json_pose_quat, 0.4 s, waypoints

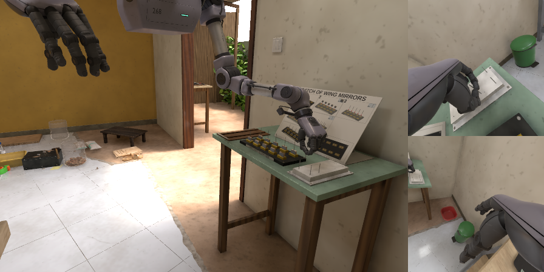R 455 -448 375, -8 16 -98, 93 37 -1, 96, tips 15 -12 123, 26 105 124, 5 106 125, -16 106 122, -40 102 103. L 540 272 56, 1 0 -100, -93 37 -1, 0, tips 15 -41 108, 21 -51 110, 5 -45 63, -12 -42 56, -28 -40 51. Base. Camera 914 -556 384, -72 62 -30, 65 76 1
{"right": {"position": [0.455, -0.448, 0.375], "rotation": [0.079, -0.558, -0.825, -0.046], "gripper": 0.096, "thumb": [0.015, -0.012, 0.123], "index": [0.026, 0.105, 0.124], "middle": [0.005, 0.106, 0.125], "ring": [-0.016, 0.106, 0.122], "little": [-0.040, 0.102, 0.103]}, "left": {"position": [0.540, 0.272, 0.056], "rotation": [0.003, -0.563, 0.826, -0.001], "gripper": 0.000, "thumb": [0.015, -0.041, 0.108], "index": [0.021, -0.051, 0.110], "middle": [0.005, -0.045, 0.063], "ring": [-0.012, -0.042, 0.056], "little": [-0.028, -0.040, 0.051]}, "base": [0.000, 0.000, 0.000]}

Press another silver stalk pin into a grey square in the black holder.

{"right": {"position": [0.454, -0.448, 0.374]}, "left": {"position": [0.448, 0.294, 0.061], "rotation": [0.001, -0.564, 0.826, -0.013], "thumb": [0.018, -0.054, 0.100], "index": [0.020, -0.037, 0.099], "ring": [-0.012, -0.043, 0.056]}}
